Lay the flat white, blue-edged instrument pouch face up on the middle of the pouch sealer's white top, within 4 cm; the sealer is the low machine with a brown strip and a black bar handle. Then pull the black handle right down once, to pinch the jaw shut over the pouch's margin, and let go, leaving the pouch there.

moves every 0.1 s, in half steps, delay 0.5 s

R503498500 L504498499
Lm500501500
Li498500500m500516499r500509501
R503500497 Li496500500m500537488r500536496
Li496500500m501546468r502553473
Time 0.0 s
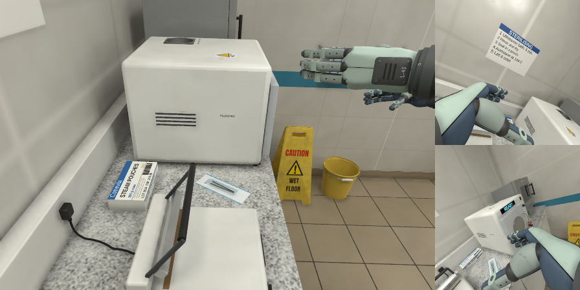C531 R613574436408532477478507597080t513490603i518589604m503590605r489590602e714543453 L546528365481519596598501520081t513510603i518411604m503411605r489410602e636531350

Li497500500m502534463r502543457
Lr502519463
hold
Lm500501494r500501494
Lr500499496
L501512507499502499500t500497501i500503501r500499497
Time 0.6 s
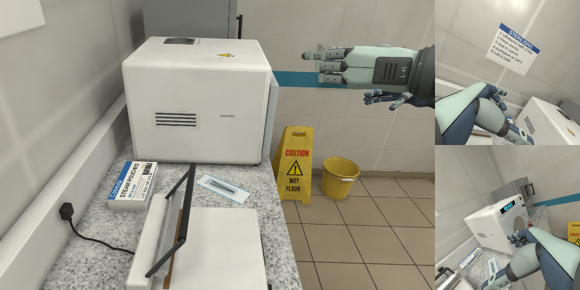C531 R613574435408532477478507597080t513490603i518589604m503590605r489590602e714543453 L547528365481519596598500520064t513510603i514411604m504456583r490458587e636531350

L498532518496504493500t500493501i500507501e499500501
L494556532494508487500t500491499i500509498e499500501
L492576545492510483500t500490494i500510493e496500501
L491588553491512481500t500489489i500509489e485504511
L491592556490512482500t500490488i500509489e476506519
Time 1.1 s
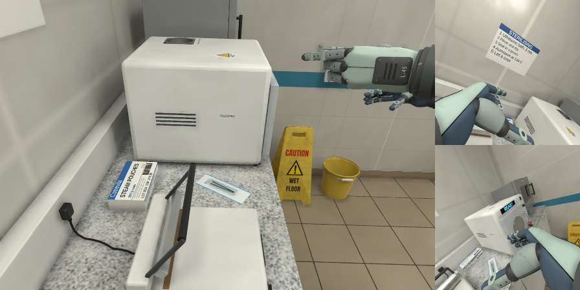C531 R613574435408532477478507597080t513490603i518589604m503590605r489590602e714543453 L547528365481519596598500520060t513511603i513411604m505464563r491466557e636531350

L490594557490510482500t500493497i500503499r500500499e476506519
L490592557488508481500t500487498i501512497m500500498r500500498e475510523
L491590559487508482500t500499498i500501498m501500500r501500500e470516535
L490590560487508485500t500499499i500501499e465520545
L489588563488506487500t500504498i500496499m500500501r500500501e466524552
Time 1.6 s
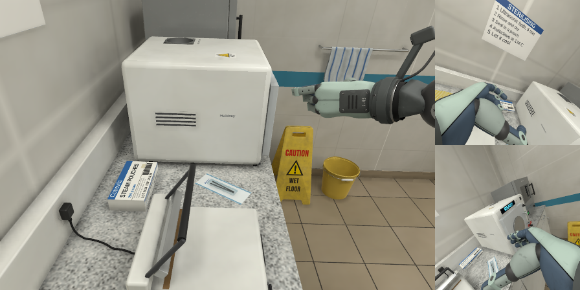C531 R613574435408532477478507597080t513490603i518589604m503590605r489590602e714543453 L545547376492527596599488512036t513494597i513428596m505464563r491466556e634531351

L488586564489502488500t500502498
L488586564488500489500
L486584566486498491500
L485582567486496494500
L483582568488494495500
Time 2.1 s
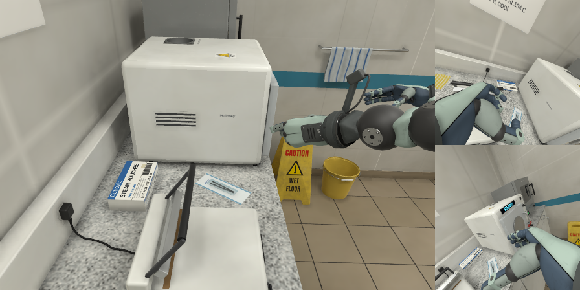C531 R613574435408532477478507597080t513490603i518589604m503590605r489590602e714543453 L541573392505538592596473506026t513487593i513433593m506464562r492466555e627535359

L481582568486492496500
L478580568486488499500e492534542
L478580568484486501500e491524526
L476580567483484502500e487524522
L475580565483482505500e481534527
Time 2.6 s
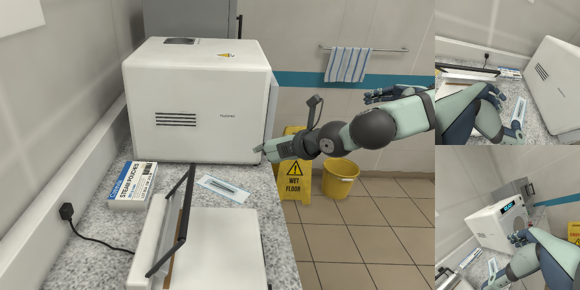C531 R613574435408532477478507597080t513490603i518589604m503590605r489590602e714543453 L537596410507548588593466511028t513489591i513432592m505464563r492466556e620543373

L475582565481480506500e476542530
L474584564480478507500e473552532
L472584562478476509500e468564536
L471584558477474510500e465580542
L471584555474474513500e465600545
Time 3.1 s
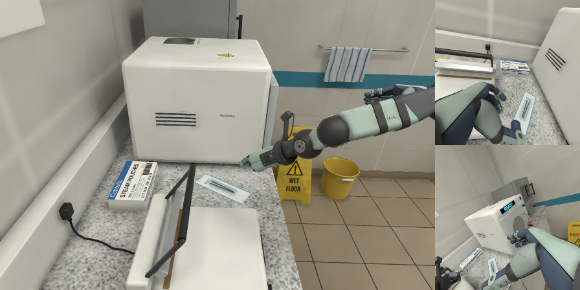C531 R614574435408532477478507597080t513490603i518589604m503590605r489590602e714543453 L531619429499560580591468525029t513489591i513432592m505464563r492466556e617551384

L476584548474474513500e475620547
L479578540477474513500
L485562532481478512500
L492544521485486508500
L498524510491492505500
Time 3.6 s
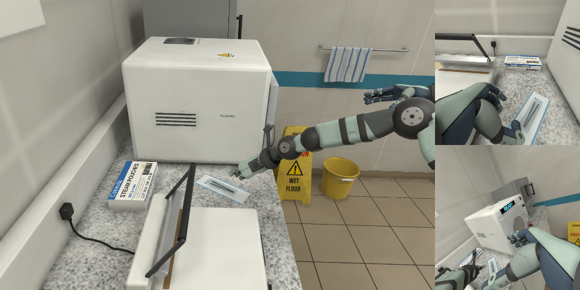C531 R614574436408532477478507597080t513490603i518589604m503590605r489590602e714543453 L522643445479573565585482549029t513489591i513432592m505464563r492466556e610566393

L500508500
hold
hold
hold
hold
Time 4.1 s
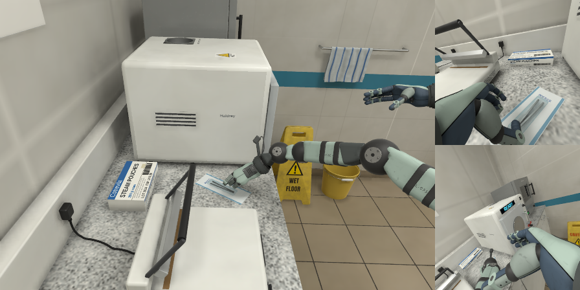C531 R614574436408532477478507597080t513490603i518589604m503590605r489590602e714543453 L517660454462581545576499565029t513489591i513432592m505464563r492466556e606597402

hold
L502498493
L503496492
hold
L503498497
hold
L503504497
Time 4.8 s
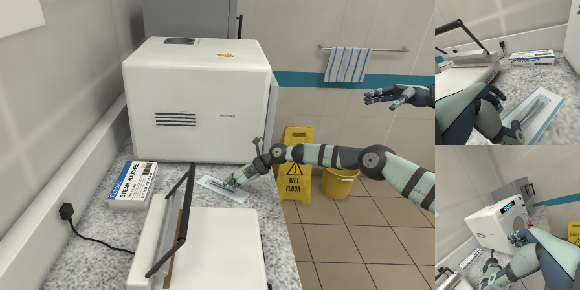C531 R614574436408532477478507597080t513490603i518589604m503590605r489590602e714543453 L517661454461581544575500566029t513489591i513432592m505464563r492466556e605601402

L506522500
L507542505
L505554506
L504552504
L504540499
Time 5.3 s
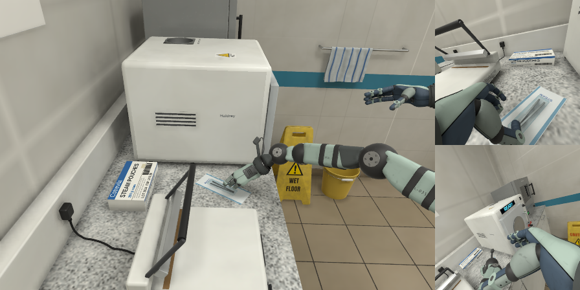C531 R614574436408532477478507597080t513490603i518589604m503590605r489590602e714543453 L517661453461581544575500566029t513489591i513432592m505464563r492466556e605600402

L504526496500502500500
L504510496
Li499500500
Lt499500500
L502508496
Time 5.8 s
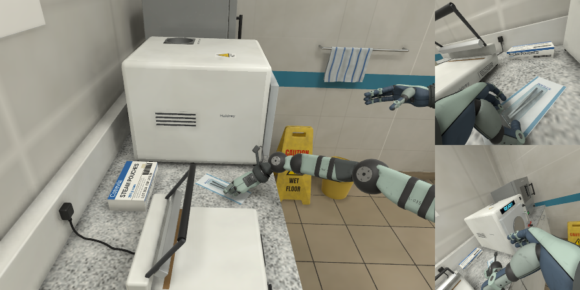C531 R614574436408532477478507597080t513490603i518589604m503590605r489590602e714543453 L518672455461581544575500566029t513489591i513432592m505464563r492466556e604614400

hold
hold
Lt499498500i500502500
Lt500495500i501505500
hold
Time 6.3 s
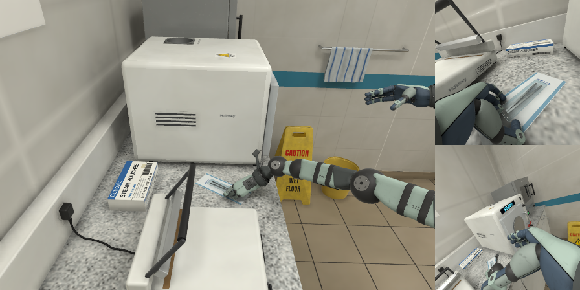C531 R614574435408532477478507597080t513490603i518589604m503590605r489590602e714543453 L518674455461581544576500565028t514489590i513432591m505464563r492466556e603618399

Li500505501
Lt499497500i500505500
Li500505500
Lt500498500i500500501
Lt500497500i500499500
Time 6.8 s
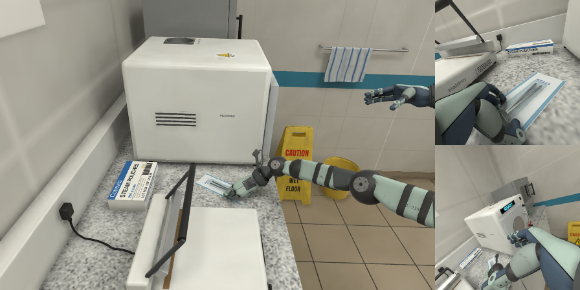C531 R614574436408532477478507597080t513490603i518589604m503590605r489590602e714543453 L518674455461581544576500565025t514487590i514435591m505464562r492466556e603619398

Lt499499500i500501500
Lt500495499i501507498m500500499r500500499
Lt500490497i502512496m500500497r500500497
Lt501486496i503515494
L504504496t500486496m500500497
L504496496t500485495i502514494m500500497r500500498
L504482496t500485495i502514494r500500498
L504462496t501485495m500500497r500500498
L504444496t501490497i501509496r500500498
L506440495m500500497r500500498
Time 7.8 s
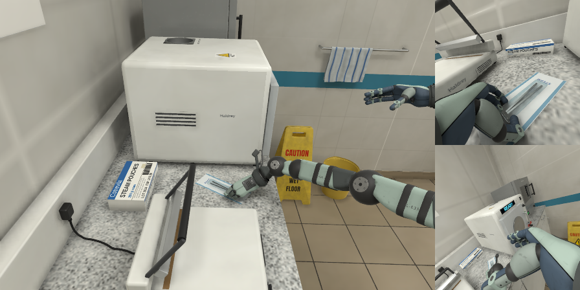C531 R614574436408532477478507597080t513490603i518589604m503590605r489590602e714543453 L518674455461581544576501566017t515482590i514442591m505464560r491466553e602619398

L506444495r500499498
L503466495m500499498r500499498
L502488496t501496499i501506498r500499498
Lm500499499r500499498
hold
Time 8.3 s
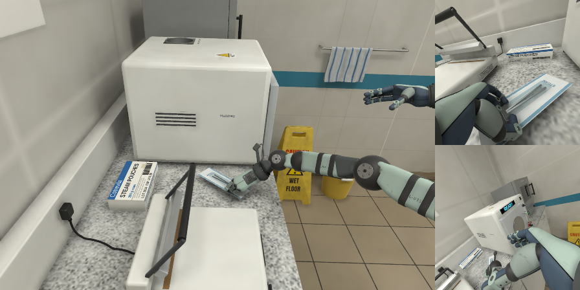C531 R614574436408532477478507597080t513490603i518589604m503590605r489590602e714543453 L518667455462581544576500565013t514479590i514444591m505463556r491466550e604609401

L500494492501498501500
L501484475501494501500
L501474453500488500500
L501464429500482500500
L501458414500478500500
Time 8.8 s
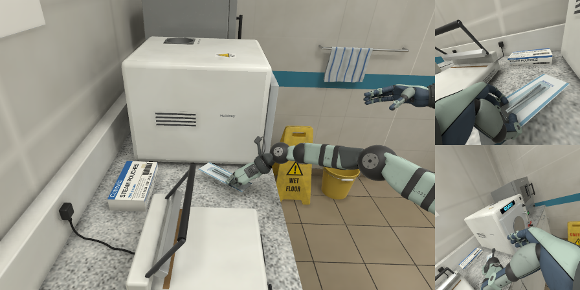C531 R613574436408532477478507597080t513490603i518589604m503590605r489590602e714543453 L519661455462581544576500565013t514479590i514444591m505462553r491464547e606602402

L500458404500474500500
L497466398500472500500t501494498i501507497
L497478395501472499500t501493497i501509496
L497488395500472497500t501494498i501507497
L496496394499470499500t501496498i501506498e491478484
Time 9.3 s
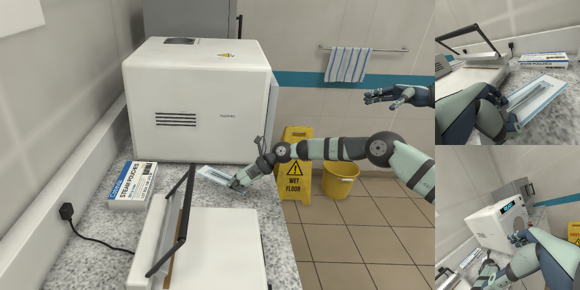C531 R614574436408532477478507597080t513490603i518589604m503590605r489590602e714543453 L518655444457581540569500573013t514479590i514444591m505462553r491464547e607592402

L495502395500470500500e488486487
L495506395500472500500
L493506396500472500500
L490510399500474500500
L482512411500476500500
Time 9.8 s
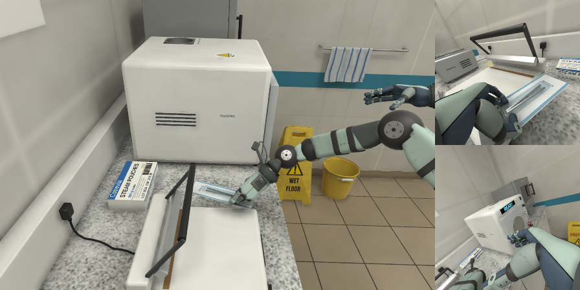C531 R614574436408532477478507597080t513490603i518589604m503590605r489590602e714543453 L517649417449581529548500588013t514478590i514444591m505462553r491464547e607575396

L468518432499482501500
L463526455499490501500
L472528477500496500500
L486522491
R504498499 L499510496500500500500
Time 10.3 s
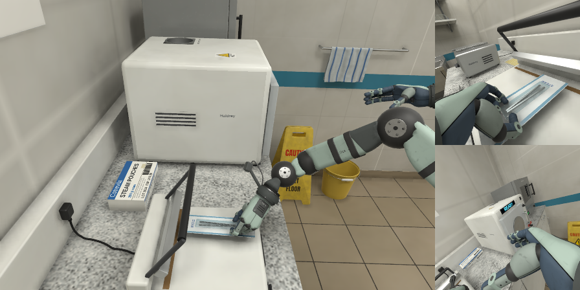C531 R614574436408532477478507597080t513490603i518589604m503590605r489590602e714543453 L514651389443581515525499597013t515478590i514443592m505462553r491464547e602571390

L504502499
hold
L503498500
hold
hold
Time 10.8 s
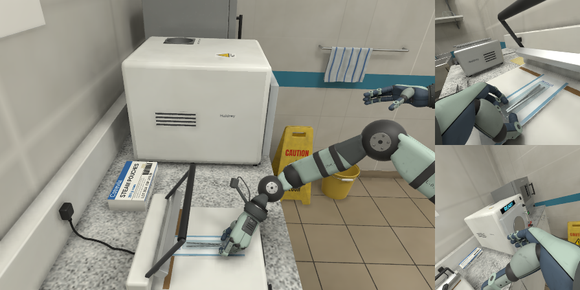C531 R613574436408532477478507597080t513490603i518589604m503590605r489590602e714543453 L507658381442581511518500598013t515478590i514443592m505462553r491464547e594577387

L501498501
hold
hold
L503498500t500497499
Lt500498500i500503499
Lt500501500i500500501
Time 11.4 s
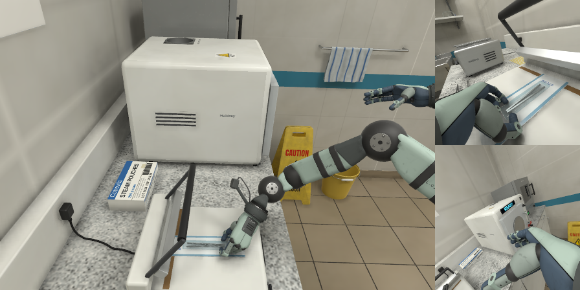C531 R613574436408532477478507597080t513490603i518589604m503590605r489590602e714543453 L507658381442581510518500598013t515478590i514443592m505462553r491464547e594577387

Li500499500
hold
Lt500501499i500499499
Lt500502500i500499500
Lt499506500i499495499m500500501r500500501
Lt499508500i499492499m500501504r500501504
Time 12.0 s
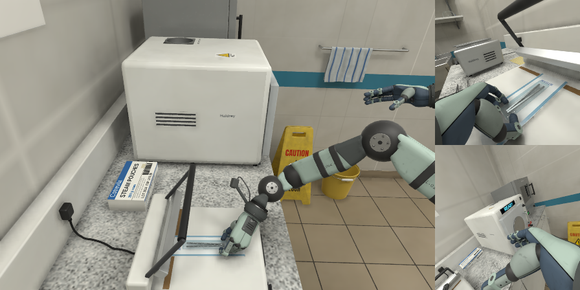C531 R613574436408532477478507597080t513490603i518589604m503590605r489590602e714543453 L507657381442581510518500598014t515479591i514442592m505462553r491464547e594578388

Lt499505500i499495500m500500505r500502505
Lt500501500i500499500m500500505r500502506
L503490497t499502500i500498500m500500505
L504476499m500501504r500500503
L507462499
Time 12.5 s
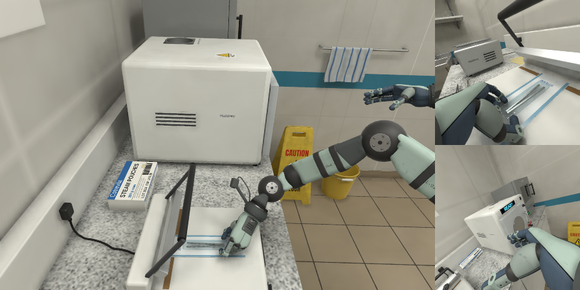C531 R613574436408532477478507597080t513490603i518589604m503590605r489590602e714543453 L507657381442581511518500598021t514484590i514438591m505462553r491464547e594578388

L513450496
L516446497m500500501
L516450499
L511466501
hold
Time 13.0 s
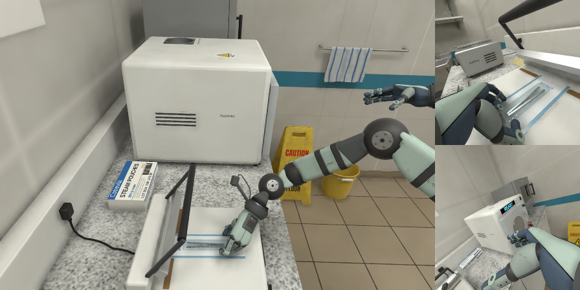C531 R613574436408532477478507597080t513490603i518589604m503590605r489590602e714543453 L507654381442581511518500598028t513488590i513433591m505463561r491466555e595576387

hold
L501500499
hold
hold
hold
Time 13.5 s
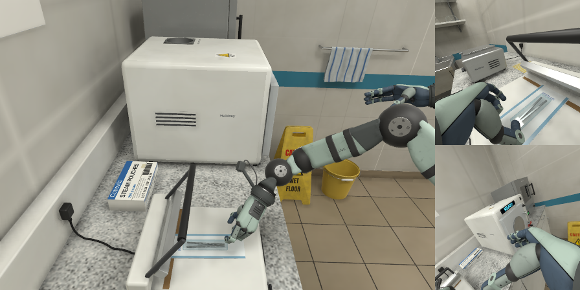C531 R614574435408532477478507597080t513490603i518589604m503590605r489590602e714543453 L510643381442581511518500598028t513489590i513433591m505464562r491466555e599567386

L503498497
L503498497
hold
hold
Lt501500500i500499501
Lt514493503i500491504m500500507r500500502
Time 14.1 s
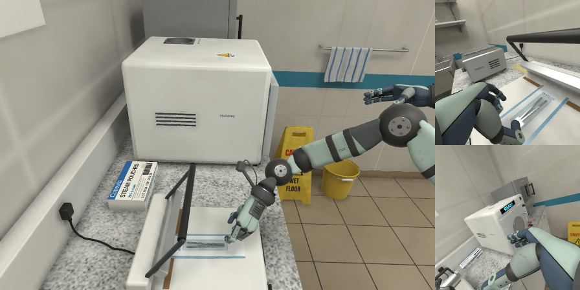C531 R613574436408532477478507597080t513490603i518589604m503590605r489590602e714543453 L510643381442581511518500598028t513489590i513433591m505464562r491466555e599567386

Lt534477501i502474504m499489529r500500516
Lt543459491i504461498m498450542r497476542
Lt531447478i506461488m499414518r495432537
Lt505447471i507475487m500425495r494416509
Lt488462478i506489491r497440487
Lt487480488m500489492
Lt493493495i501507505m500501501r500496496
Lt499499500i498526512m500519509r501509505
